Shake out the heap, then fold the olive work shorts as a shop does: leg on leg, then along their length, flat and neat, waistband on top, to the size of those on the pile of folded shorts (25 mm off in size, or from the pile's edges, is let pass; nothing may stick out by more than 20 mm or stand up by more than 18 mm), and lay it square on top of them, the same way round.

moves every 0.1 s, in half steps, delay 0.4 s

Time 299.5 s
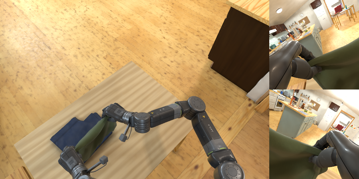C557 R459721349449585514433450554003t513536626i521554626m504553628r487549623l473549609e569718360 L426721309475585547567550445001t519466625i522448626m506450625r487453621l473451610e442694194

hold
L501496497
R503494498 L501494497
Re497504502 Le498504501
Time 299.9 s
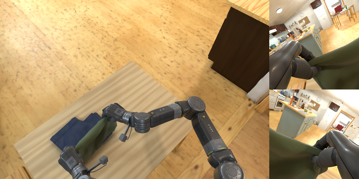C557 R459721349449585514433450554003t513536626i521554626m504553628r487549623l473549609e569718360 L426721309475585547567550445001t519466625i522448626m506450625r487453621l473451610e442694194

Re493510504 L503494498e497510502
R502496499e490514506 Le497516502
Re487514505 Le497516502
Re485518506 Le495520503
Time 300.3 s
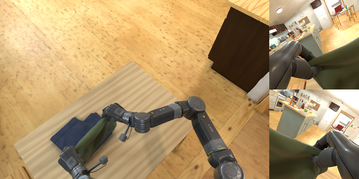C557 R459721349449585514433450554003t513536626i521554626m504553628r487549623l473549609e569718360 L426721309475585547567550445001t519466625i522448626m506450625r487453621l473451610e442695194

Re483522507 L503492498e495522503
Re482524508 Le493526504
Re480524509 Le494528506
Re478526510 Le492530507
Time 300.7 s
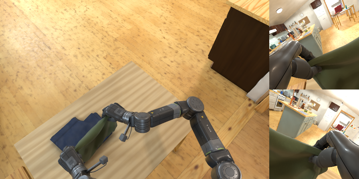C557 R459721349449585514432450554003t513536626i521554626m504553628r487549623l473549609e567722361 L426721309475585547567550445001t519466625i522448626m506450625r487453621l473451610e441698194

Re477528508 Le491532508
Re479524507 Le491530508
Re479522507 Le493528508
Re477526508 Le492532509
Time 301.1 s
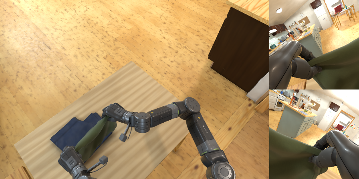C557 R459721349449585514433450554003t513536626i521554626m504553628r487549623l473549609e563727363 L426721309475585547567550445001t519466625i522448626m506450625r487453621l473451610e439704195

R502498499e474526508 L502498499e491532512
Re478522506 L502498499e493528511
Re482518505 Le494524510
R503496498e486514503 L503496498e495518507
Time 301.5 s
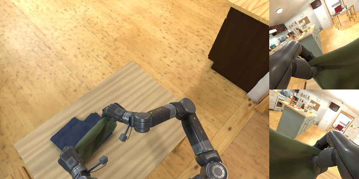C557 R459721349449585514433450554003t513536626i521554626m504553628r487549623l473549609e559732365 L426721308475585547567550445001t519466625i522448626m506450625r487453621l473451610e438710196

R503500498e490514503 L503500498e497516506
R502500499 Le497510506
hold
R502498499
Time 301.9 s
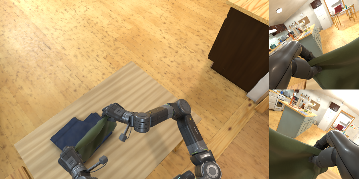C557 R459721349449585514433450554003t513536626i521554626m504553628r487549623l473549609e555736366 L426721308475585547567550445001t519466625i522448626m506450625r487453621l473451610e436715198

hold
hold
hold
hold
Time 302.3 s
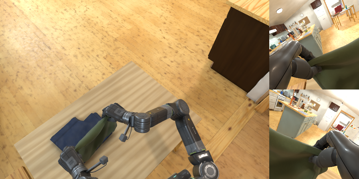C557 R459721349449585514433450554003t513536626i521554626m504553628r487549623l473549609e554736366 L426721308475585547567550445001t519466625i522448626m506450625r487453621l473451610e436716198

hold
hold
hold
hold
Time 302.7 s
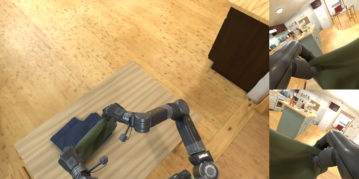C557 R459721349449585514433450554003t513536626i521554626m504553628r487549623l473549609e554736366 L426721309475585547567550445001t519466625i522448626m506450625r487453621l473451610e436716198

hold
hold
R494498506501500502500 L494498506501500502500
R485498513502500503500 L485498513502500503500
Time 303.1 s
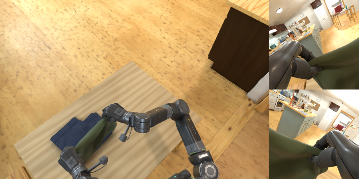C557 R459721349449585514433450554003t513536626i521554626m504553628r487549623l473549609e554737366 L426721308475585547567550445001t519466625i522448626m506450625r487453621l473451610e436716198

R475500521505500504500 L473500522505500504500
R469500527506500506500 L468500525506500506500
R467500528507502508500 L466500526506500506500
R467500528505502509500 L467500528506500506500
R467502528505500509500 L467500528506500506500e497506520
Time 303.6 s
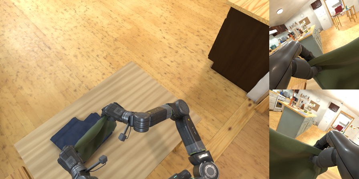C557 R456721351448584516433448553003t513536626i521554626m504553628r487549623l473549609e554738366 L423721311473584548566552446001t519466625i522448626m506450625r487453621l473451610e435717200

R468502529506500506500 L466502529507500508500
R468502529506500506500 L466500529507500508500
R466502529507500508500 L467502530506500506500
R466502529505502509500 L466502529506500506500
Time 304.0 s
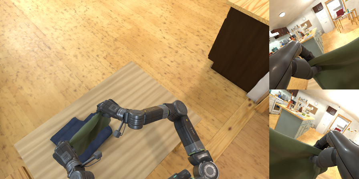C557 R449722357444581519436444552003t513536626i521554626m504553628r487549623l473549609e551740366 L416722317471581551564556448001t519466625i522448626m506450625r487453621l473451610e435719204

R467500530505502509500 L466502529507500508500
R467502530507500508500e486506496 L466502529507500508500
R467502530507500508500 L467502530507500508500e500510528
R467502530507502508500 L467502530507500508500
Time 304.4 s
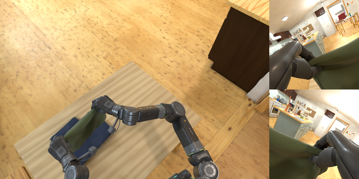C557 R442723363441578522438439550003t513536626i521554626m504553628r487549623l473549609e549742365 L409722323467578554562561450001t519465625i522448626m506450625r487453621l473451610e434722209

R467500530506500510500 L467500530507500508500
R465504531508500509500 L465502531507500508500
R464504534508500509500 L462504533508500509500
R463504535508500509500 L462504533509500511500
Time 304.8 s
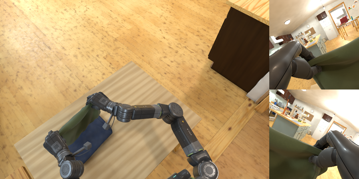C557 R433723371437573526442434547003t513536626i521554626m504553628r487549623l473549609e546743364 L400723331463573557558567453001t519465625i522447626m506450625r487453621l473451610e434724214

R463504535509500511500 L462504533509500511500
R463504535509502511500 L464504534510500510500e506518543
R465504531509500511500 L464504534509500508500
R467506530507500512500 L467506530508500509500
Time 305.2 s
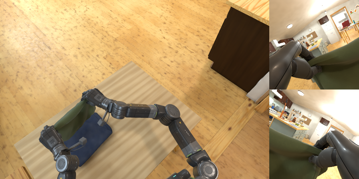C557 R426724377433569528446429544003t513536626i521554626m504553628r487549623l473549609e542746362 L393724337459569560554571455001t519465625i522447626m506450625r487453621l473451610e434728220

R468508529506500510500 L467508528508500509500
R470508528508500509500 L469510527508500509500
R473508525508500509500 L473508525508500509500
R476512523508502509500 L476510523508500509500
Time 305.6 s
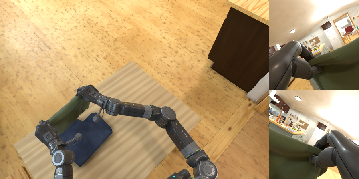C557 R418726385429562532451423540003t513536626i521554626m504554628r487549623l473549609e537748359 L385726345455562564549577459001t519465625i522447626m506450625r487453621l473451610e435731228

R478512522508502509500 L477514520508500509500
R479516519507500508500 L479518519507498508500
R480518518505500509500 L479518516507498508500
R486514512504500507500 L486514512506500506500
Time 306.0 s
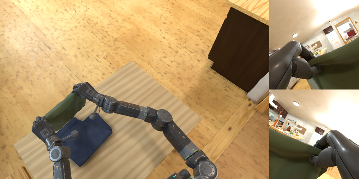C557 R411728392425555535456418536003t513536626i521554626m504554628r487550623l473549609e531750355 L378728351451556567544582463001t520465625i522447627m506450625r487453621l473451610e437736236

R492510507503500505500 L491510508505500504500
R499502503 L498502501
R502500499
R503496498501500502500 L502496496
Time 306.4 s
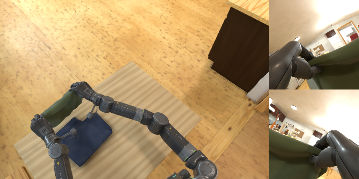C557 R406732396422550537460414533003t513536625i521554626m504554628r487550623l473549609e527752351 L373733355449551569540586467001t520465625i522447627m506450625r487453621l473451610e439743243

hold
hold
hold
hold
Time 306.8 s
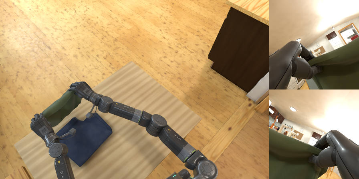C557 R405733396421549537461414532003t513536625i521554626m504554628r487550623l473549609e526753351 L372733356448549570539586468001t520465625i522447627m506450625r487453621l473451610e440744244

hold
hold
hold
R503502498 L502502496
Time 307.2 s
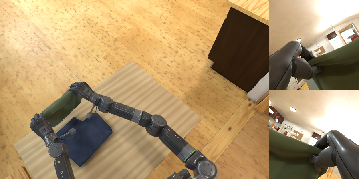C557 R405733396421549537461414532003t513536625i521554626m504554628r487550623l473549609e526753351 L372733356448549570539586468001t520465625i522447627m506450625r487453621l473451610e440744244

R503510498500500500500 L504510495
R504518495499500498500 L504518495499500498500
R506520494 L506520494
R508522493499500498500e504508502 L508520493499500498500
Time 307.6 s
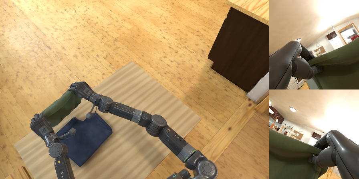C557 R405733396421549538461413532003t513536625i521554626m504554628r487550623l473549609e526754351 L372733356448549570539586468001t520465625i522447627m506450625r487453621l473451610e440745244

R508524493498500497500e505508504 L508522493498500497500
R508520493498500497500 L508520493
R510524494496500498500 L508524491496500498500e496506493
R511522491498500497500 L510524490496500498500
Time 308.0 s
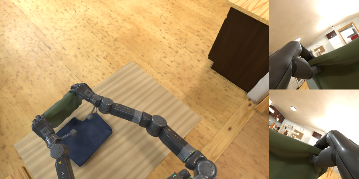C557 R406739396422550537460414533003t513536625i521554626m504554628r487550623l473549609e527756351 L373738356449551569540586467001t520465625i522447627m506450625r487453621l473451610e439748243

R513522490498500497500 L512520489498500497500
R514522488498500497500 L515524487497500495500
R515524487496500498500 L514522485
R514520485496500498500 L515522487496500498500
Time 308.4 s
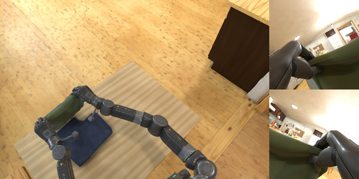C557 R407744395423553536458416534003t513536625i521554626m504554628r487550623l473549609e529759353 L374743354449553568542584466001t520465625i522447627m506450625r487453621l473451610e438749240

R516522484 L514522485498500497500
R516520484498500497500 L516520484498500497500
R517520481 L517520481498500497500
R518518478498500497500 L519520480
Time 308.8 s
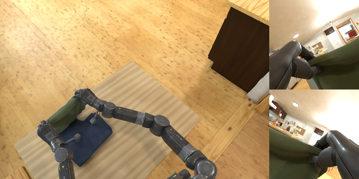C557 R410749392425556535456418536003t513536625i521554626m504554628r487550623l473549609e532763354 L377749352451556567544582464001t520465625i522447627m506450625r487453621l473451610e436752236

R520522479 L518520478499500498500
R519522480497500499500 L519520477498500497500e492508477
R519522480497500499500 L519522477e492506477
R520522479499500498500e517514506 L520524479497502499500e494510478
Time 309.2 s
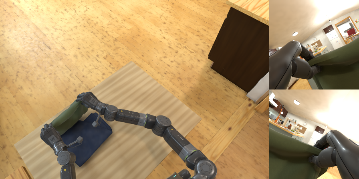C557 R413754389426558534454419537003t513536625i521554626m504554628r487550623l473549609e536768356 L380754349452558566546581463001t520465625i522447627m506450625r487453621l473451610e434755231

R522524478499500498500e519514505 L520524479497502499500
R521524476499500498500e517520502 L522524478
R521526476498500497500 L521526476498500497500
R521528476 L521528476
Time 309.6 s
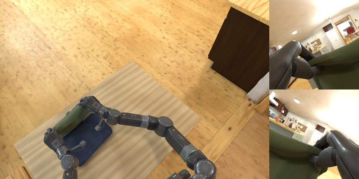C557 R417759385427559534454420539003t513536625i521554626m504554628r487550623l473549609e540772357 L383759345453559566547580462001t520465625i522447627m506450625r487453621l473451610e432757226

R522526478 L521524476
R520522482499500498500 L520520482499500498500
R514514485 L514514485
hold
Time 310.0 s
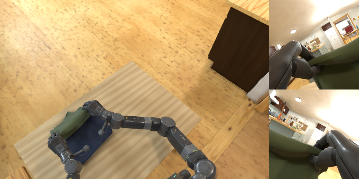C557 R421765380428561533452421539003t513536625i521554626m504554628r487550623l473549609e544777358 L387765340454561565548578460001t520465625i522447627m506450625r487453621l473451610e431760220

R504502495 L504502495
R502498499
hold
hold
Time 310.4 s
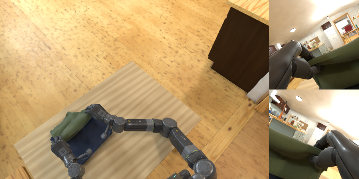C557 R424769378428561533452422540003t513536625i521554626m504554628r487550623l473549609e546780358 L390769337455561564549578460001t520465625i522447627m506450625r487453621l473451610e431763217

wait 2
Re500482509
Re505462518
R502496499500500500500e507450521
Re505450520
